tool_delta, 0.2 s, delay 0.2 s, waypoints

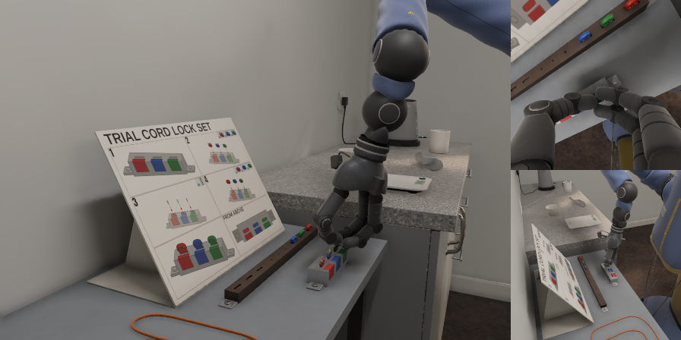R 163 290 792, -24 97 9, 86 17 48, 0, tips 0 -10 158, 15 9 160, -15 7 159. Camera 334, 0 18 98, 100 -1 0

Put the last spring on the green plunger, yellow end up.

R499500501500500500500t500500500i500499500m500500500
